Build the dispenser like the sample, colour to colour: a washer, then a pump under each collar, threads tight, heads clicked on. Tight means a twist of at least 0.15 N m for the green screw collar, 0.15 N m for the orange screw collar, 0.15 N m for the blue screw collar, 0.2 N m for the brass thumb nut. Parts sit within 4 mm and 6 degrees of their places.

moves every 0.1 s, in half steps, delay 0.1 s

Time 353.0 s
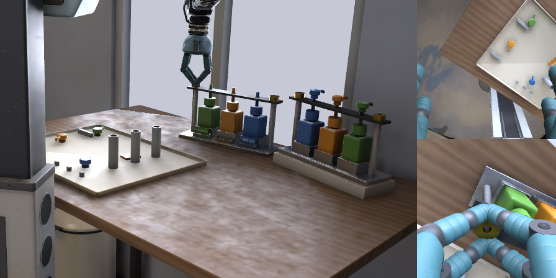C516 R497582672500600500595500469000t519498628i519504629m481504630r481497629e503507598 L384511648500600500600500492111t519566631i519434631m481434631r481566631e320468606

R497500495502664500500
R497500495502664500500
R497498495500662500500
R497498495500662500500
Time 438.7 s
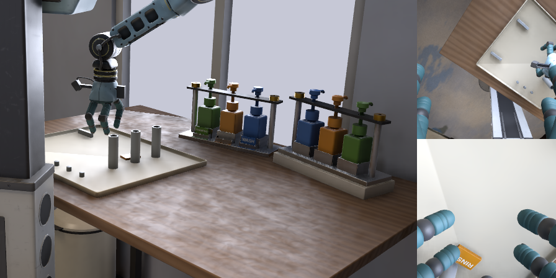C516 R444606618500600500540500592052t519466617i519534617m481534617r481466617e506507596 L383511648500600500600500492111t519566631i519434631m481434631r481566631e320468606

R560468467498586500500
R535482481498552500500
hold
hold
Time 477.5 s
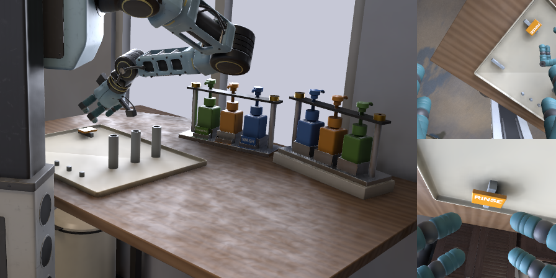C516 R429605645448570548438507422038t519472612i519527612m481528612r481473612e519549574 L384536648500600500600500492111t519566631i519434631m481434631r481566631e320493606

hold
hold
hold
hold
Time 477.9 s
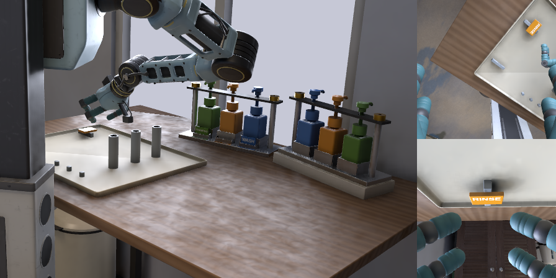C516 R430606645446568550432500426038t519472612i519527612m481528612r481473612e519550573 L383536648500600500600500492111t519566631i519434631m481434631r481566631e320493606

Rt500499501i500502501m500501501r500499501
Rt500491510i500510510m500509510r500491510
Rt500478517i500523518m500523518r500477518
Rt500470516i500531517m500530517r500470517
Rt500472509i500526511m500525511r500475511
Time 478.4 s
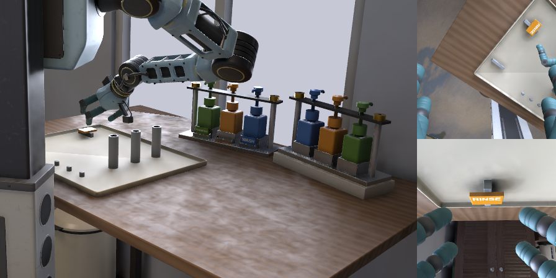C516 R430606645446568550432500426079t519451628i519547628m481547628r481453628e519550573 L383536648500600500600500492111t519566631i519434631m481434631r481566631e320493606

Ri500519503m500519503r500481503
hold
Rt500498500
Ri500502500
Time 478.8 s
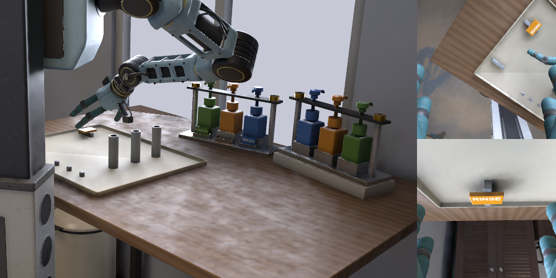C516 R430606645446568550432500426111t518434631i519565631m481566631r481435631e519550573 L383536648500600500600500492111t519566631i519434631m481434631r481566631e320493606

Rt500511500i500488500m500488500r500512500
Rt500512500
Rt500511500i500489500m500488500r500512500
Rt500511500i500489500m500489500r500511500
Rt500511500i500489500m500489500r500512500
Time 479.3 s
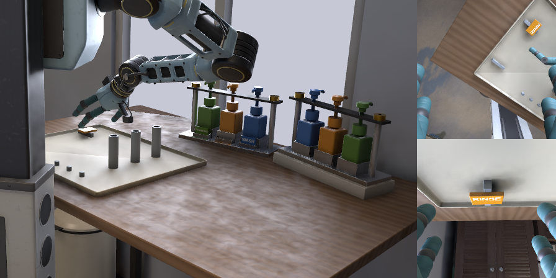C516 R430606645446568550432500426090t519447631i519553631m481553631r481447631e519550573 L383536648500600500600500492111t519566631i519434631m481434631r481566631e320493606

Rt500511500i500489500m500489500r500512500
Rt500511500i500489500m500489500r500511500
Rt500501500i500500499m500500499r500501500
Rt500504500i500494500m500494500r500506500
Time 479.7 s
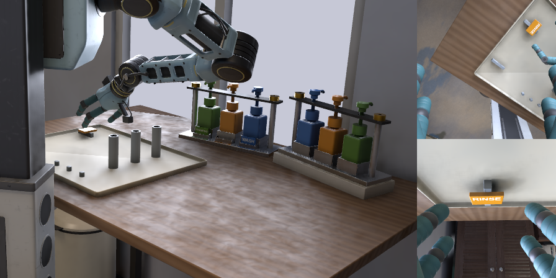C516 R430606645446568550432500426064t519461631i519541631m481541631r481460631e519550573 L383536648500600500600500492111t519566631i519434631m481434631r481566631e320493606

Rt500503500i500497500m500497500r500503500
Ri500495500m500495500r500505500
Rt500500499i500499500m500499500r500501500
Rt500504499i500493499m500493499r500507499
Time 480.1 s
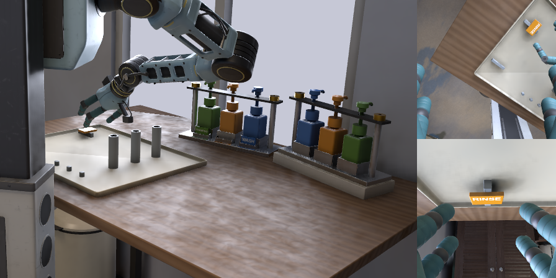C516 R430606645446568550432500426058t519463631i519538631m481538631r481463631e519550573 L383536648500600500600500492111t519566631i519434631m481434631r481566631e320493606

Rt500502500i500497500m500497500r500501500
Rt500504500i500495500m500495500r500505500
Rt500500501i500501500m500501500r500499500
R498502500t500499500i500501500m500501500
R493506505500496500500r500498500
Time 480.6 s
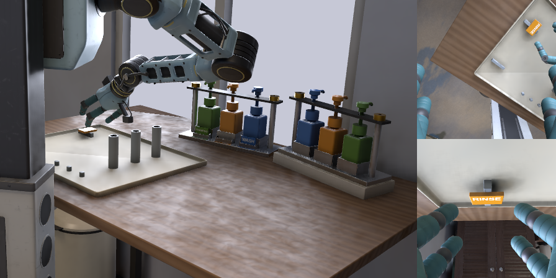C516 R430606645446568550432500426052t519466631i519534631m481534631r481466631e519550573 L383536648500600500600500492111t519566631i519434631m481434631r481566631e320493606

R489510508500494500500
R486514512500494500500
R484518512
R484520512
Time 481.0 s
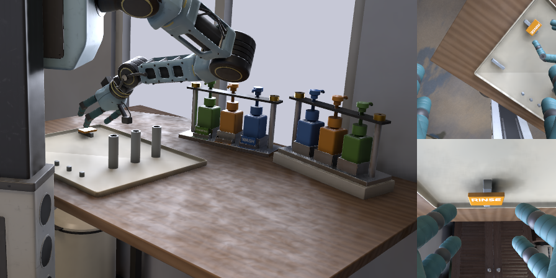C516 R428607647444568548435500424053t519465631i519535631m481535631r481465631e517551575 L383536648500600500600500492111t519566631i519434631m481434631r481566631e320493606

R484520512500498500500
R482522511
R484520512
R484520512
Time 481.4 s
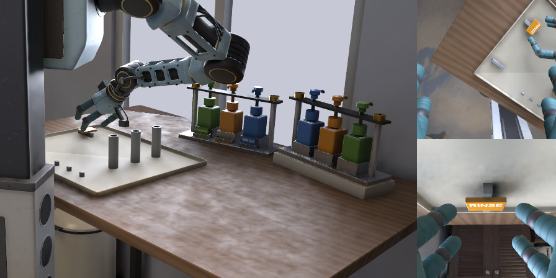C516 R425611649444568547435500424053t519465631i519535631m481535631r481465631e514553577 L383536648500600500600500492111t519566631i519434631m481434631r481566631e320493606

R486518510
R486516510
R489514506
hold
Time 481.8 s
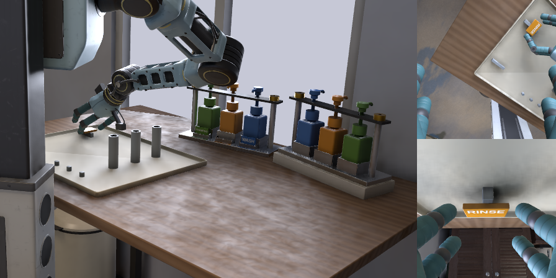C516 R423613651444568547435500424054t519465631i519535631m481535631r481465631e511554579 L383536648500600500600500492111t519566631i519434631m481434631r481566631e320493606

hold
R500502500
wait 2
Rt500505500i500495500m500495500r500505500
hold
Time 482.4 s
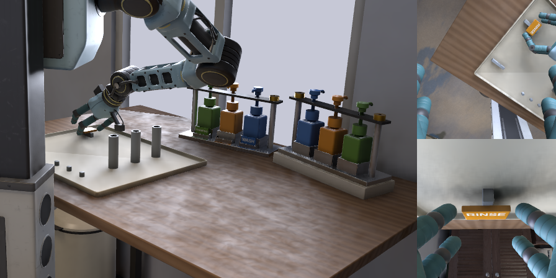C516 R423614651444568547435500424052t519466631i519534631m481534631r481466631e510554579 L383536648500600500600500492111t519566631i519434631m481434631r481566631e320493606

R501502496t500505500i500495500m500495500r500505500
Rt500505500i500495500m500495500r500505500
Rt500505500i500495500m500495500r500505500
Rt500505500i500495500m500495500r500505500
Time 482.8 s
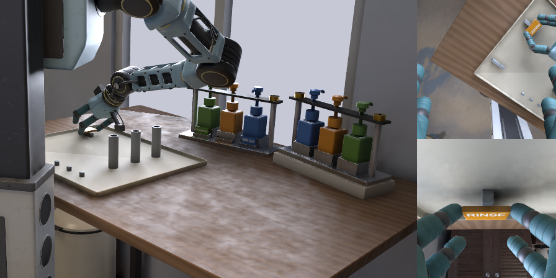C516 R423614651444568547435500424041t519472631i519529631m481527631r481473631e511554579 L383536648500600500600500492111t519566631i519434631m481434631r481566631e320493606

Rt500499500i500501500m500495500r500505500
Rm500495500r500505500
Rm500495500r500505500
Ri500499500m500495500r500505500
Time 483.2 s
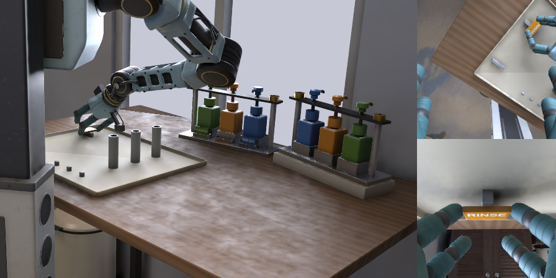C516 R423614651444568547435500424043t519471631i519530631m481522631r481478631e511554579 L383536648500600500600500492111t519566631i519434631m481434631r481566631e320493606

Rm500495500r500505500
Rm500495500r500505500
Rm500495500r500505500
Rm500495500r500505500
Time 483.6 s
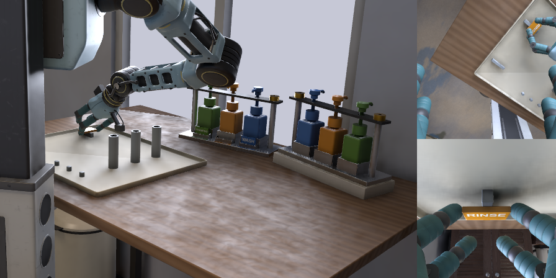C516 R423614651444568547435500424043t519470631i519530631m481517631r481483631e511554579 L383536648500600500600500492111t519566631i519434631m481434631r481566631e320493606

Rm500495500r500505500
Rm500495500r500505500
Rm500495500r500505500
Rm500495500r500505500
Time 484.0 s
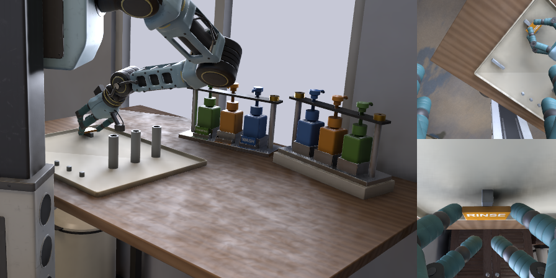C516 R423614651444568547435500424043t519470631i519530631m481511631r481489631e511554579 L383536648500600500600500492111t519566631i519434631m481434631r481566631e320493606

Rm500495500r500505500
Rm500495500r500505500
Rt500503499i500495499m500497498r500504498
Rt500510498i500486497m500489494r500511494
Rt500515496i500477493m500481489r500519489
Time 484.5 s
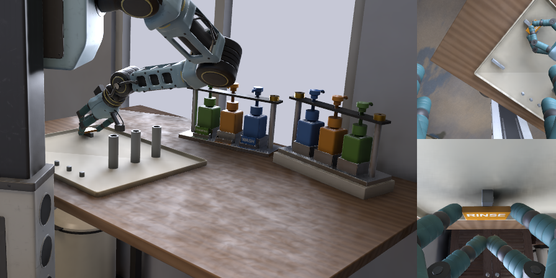C516 R423614651444568547435500424041t519471631i519529631m481507631r481493631e511554579 L383536648500600500600500492111t519566631i519434631m481434631r481566631e320493606

Rt500516495i500476492m500480488r500521488
R500498498t500515496i500476492m500480489
R503484494e510488504
R509468491503500496500e518480501
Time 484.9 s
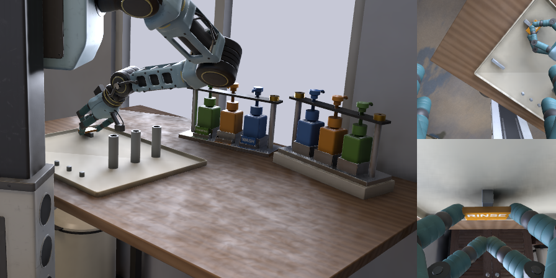C516 R423613651444568547435500424038t519473630i519528631m481505630r481495630e511554579 L383536648500600500600500492111t519566631i519434631m481434631r481566631e320493606

R535452485511492483500
R564442482522482465500
R595438478530472448500
R611436479535466435500
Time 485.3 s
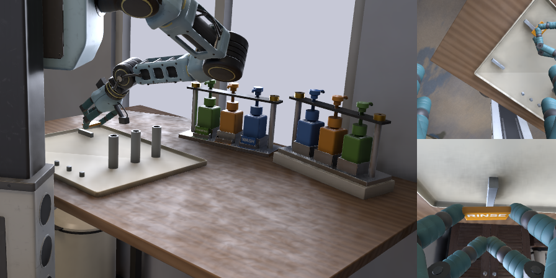C516 R429606649449570549440511421038t519473630i519528631m481505630r481495630e518548577 L383536648500600500600500492111t519566631i519434631m481434631r481566631e320493606

R619436478536462429500e564420470
R623436479534458424500e558418465
R625440477531456422500e553420460 L498500498
R625442477527456419500
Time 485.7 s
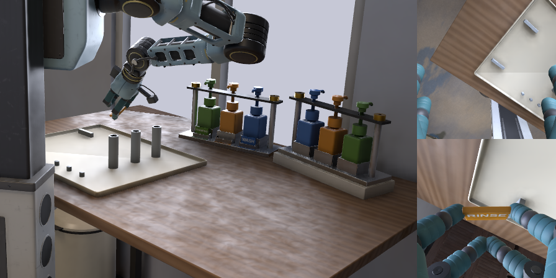C516 R448596646466576555468545417038t519473630i519528631m481505630r481495630e528535571 L384536648500600500600500492111t519566631i519434631m481434631r481566631e320493606

R627448477523456419500
R629456478519454416500
R633468478514452413500
R635478479508450410500
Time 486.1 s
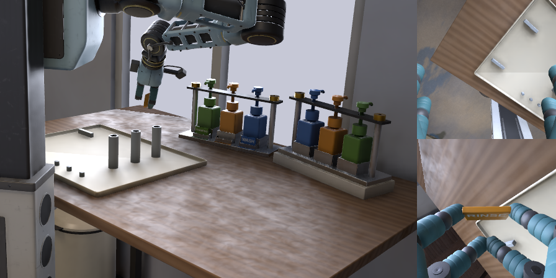C516 R468588643487579560512561422038t519473630i519528631m481505630r481495630e534526562 L383535648500600500600500492111t519566631i519434631m481434631r481566631e320493606

R637488479500452407500
R637492479497452406500
R639496479490452407500
R637498479486452409500
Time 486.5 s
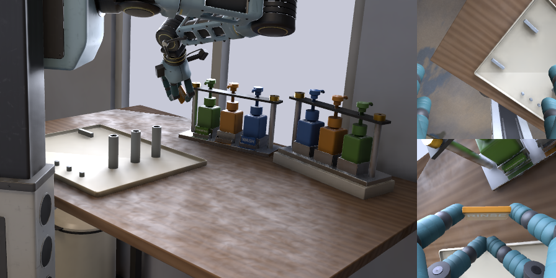C516 R490585640510579561559545433038t519473630i519528631m481505630r481495630e537522553 L384535648500600500600500492111t519566631i519434631m481434631r481566631e320493606

R623498479485458417500
R604498482485466431500
R569500487489478454500
hold
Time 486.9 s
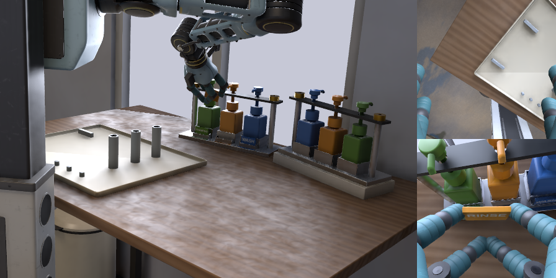C516 R510585637530575559585508447038t519473630i519528631m481505630r481495630e538520547 L384535648500600500600500492111t519566631i519434631m481434631r481566631e320493606

R513500496498496489500
R502500498
hold
hold
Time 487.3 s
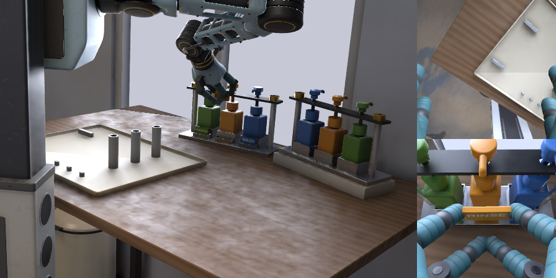C516 R513585637534573559587501450038t519473630i519528631m481505630r481495630e538520546 L384535648500600500600500492111t519566631i519434631m481434631r481566631e320493606

hold
hold
R496500499
hold
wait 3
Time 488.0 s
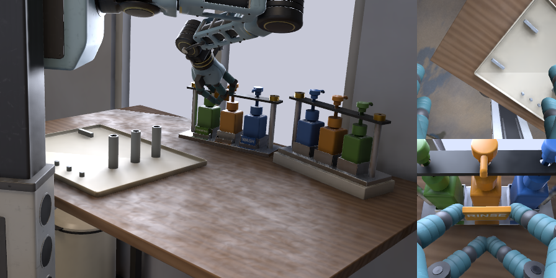C516 R513585637534573559587501450038t519473630i519528631m481505630r481495630e538520547 L384535648500600500600500492111t519566631i519434631m481434631r481566631e320493606

R498504498 L498504498
R498516498e499510504 L498516498e502512500
R498532498e499528504 L498532498e502528500
R498550500e499544504 L498550498e502546500
R498566498e499556504 L498566498e500558502
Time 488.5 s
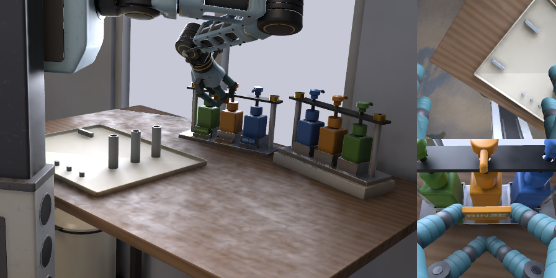C516 R513589637534574559587501450038t519473630i519528631m481505630r481495630e538523547 L384539648500600500600500492111t519566631i519434631m481434631r481566631e320496606

R498564500e499556504 L498566498e500558502
R498558498e500554502 L498560498e502554500
R498558498e500556502 L498558498e502554500
R498556498e500556500 L498556498e502554500
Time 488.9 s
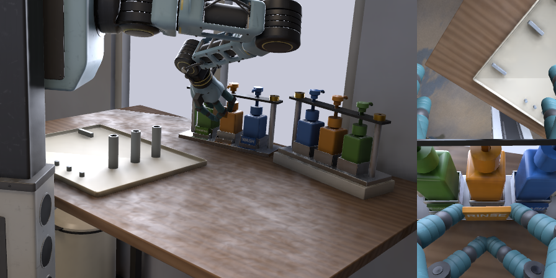C516 R513598637533574559587501450038t519473630i519528631m481505630r481495630e538532548 L384549648500600500600500492111t519566631i519434631m481434631r481566631e320505606

R500556498e500556500 L498556498e502554500
R500554498e500554500 L498554498e502554500
R500552498e500554500 L498554498e502554500
R498546498e500552498 L498546498e504552501
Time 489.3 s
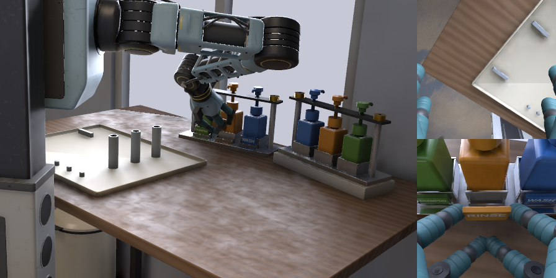C516 R513607637533574559587501450038t519473630i519528631m481505630r481495630e538541547 L384558648500600500600500492111t519566631i519434631m481434631r481566631e320514606

R498530498e500540498 L498532498e504538501
hold
hold
hold
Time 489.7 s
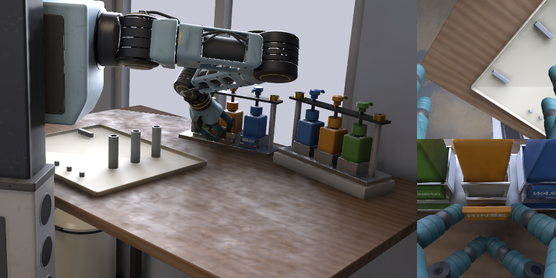C516 R513611637534573559586501450038t519473630i519528631m481505630r481495630e538546547 L384562648500600500600500492111t519566631i519434631m481434631r481566631e320519606

hold
R506504513
R512504524500500502500
R519504533
R519502533
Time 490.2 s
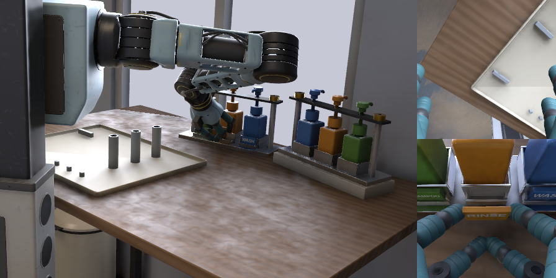C516 R514611639533574559587501450038t519473630i519528631m481505630r481495630e538546548 L384562648500600500600500492111t519566631i519434631m481434631r481566631e320519606

R516502529500500502500
R511500522
hold
hold
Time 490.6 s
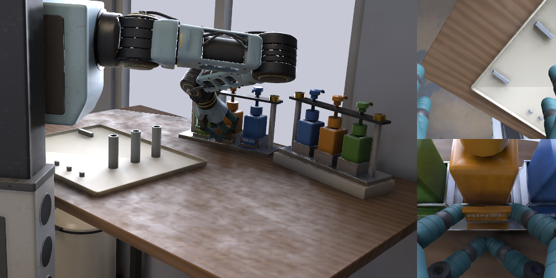C516 R517611644532574558586502450038t519473630i519528631m481505630r481495630e538547550 L384562648500600500600500492111t519566631i519434631m481434631r481566631e320519606

hold
hold
R500502500501502496500
R500504502503502492500
R500508500506502491500
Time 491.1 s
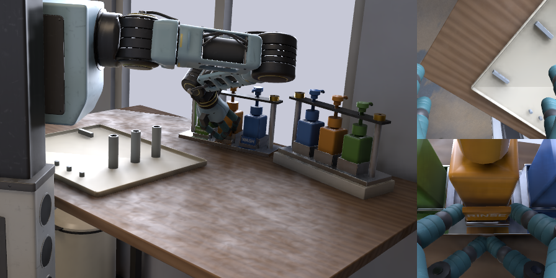C516 R517611644533574559586501450038t519473630i519528631m481505630r481495630e538547551 L384562648500600500600500492111t519566631i519434631m481434631r481566631e320519606

R498512498507502491500
R499516496509502491500
R499516496511500492500
R498518498511500494500
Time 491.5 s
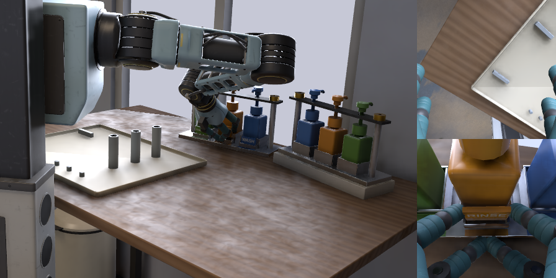C516 R517613645537570561586499449038t519473630i519528631m481505630r481495630e537548552 L384562648500600500600500492111t519566631i519434631m481434631r481566631e320519606

R496516497509500495500
R496516497
R498514498
Ri500475492
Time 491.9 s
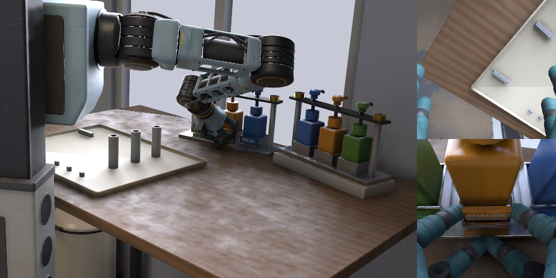C516 R517615644539566564586499449038t519473630i519528631m481505630r481495630e537549552 L384562648500600500600500492111t519566631i519434631m481434631r481566631e320519606

hold
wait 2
R500504500
hold
R500502500
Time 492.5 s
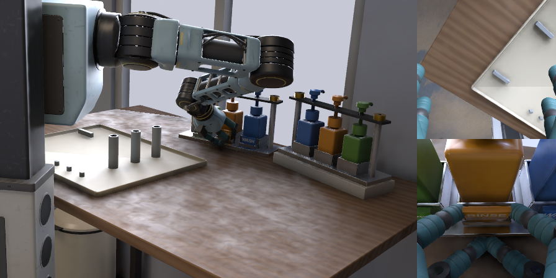C516 R517615644539566565586500449038t519473630i519528631m481505630r481495630e537549552 L384562648500600500600500492111t519566631i519434631m481434631r481566631e320519606

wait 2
Rt500507499i500487497m500490495r500510495
Rt501500500i500501500m500501500r500501500
Rt500498500i500502500m500502500r500498500
Rt500496500i500503500m500504500r500496500
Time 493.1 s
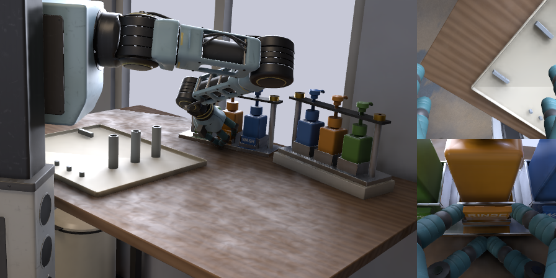C516 R517615644539566564586499449041t519473630i519530631m481508630r481494631e537549552 L384562648500600500600500492111t519566631i519434631m481434631r481566631e320519606

Rt500488500i500509500m500515500r500484500
Rt500485501i500512500m500525501r500474501
Rt500493501i500506500r500474501
Rt500502501i500499500m500519500r500477500
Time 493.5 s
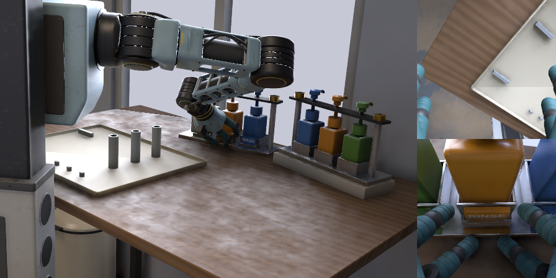C516 R517615644539566564586499449063t519460631i519539631m481529631r481472631e537549552 L384562648500600500600500492111t519566631i519434631m481434631r481566631e320519606

Rt500506500i500495500m500508500r500482499
Ri500495500m500503500r500487499
hold
Rr500501500
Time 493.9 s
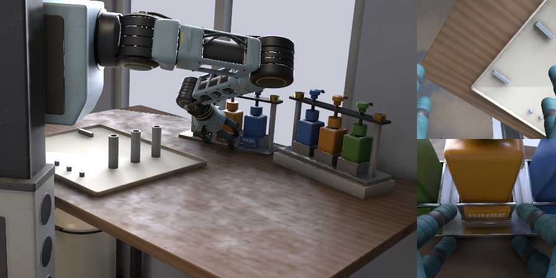C516 R517616644539566564586499449053t519465631i519535631m481535631r481458630e537549553 L384562648500600500600500492111t519566631i519434631m481434631r481566631e320519606

R497498493m500499500r500507501
R492490487
R486478475r500506501
R477462464
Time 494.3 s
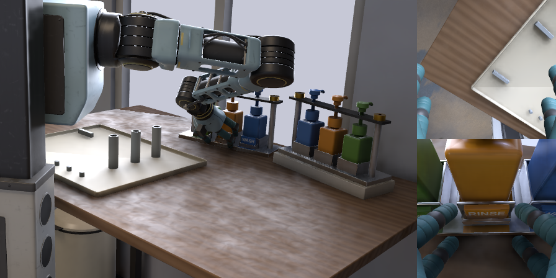C516 R516614643539566564586499449052t519466631i519534631m481534631r481464631e537549551 L384562648500600500600500492111t519566631i519434631m481434631r481566631e320519606

R474454457
R472450457
R477460464
R485474477
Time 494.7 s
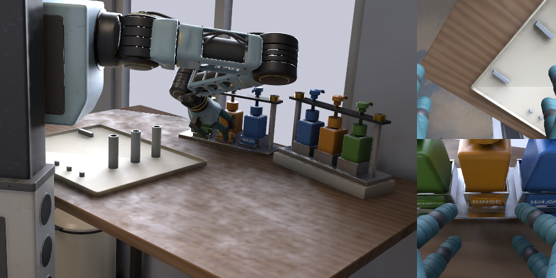C516 R512607637539566564586499449052t519466631i519534631m481534631r481466631e538546547 L384562648500600500600500492111t519566631i519434631m481434631r481566631e320519606

hold
hold
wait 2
R498496498 L498496498
R500486498e500484502 L498486498e502482500
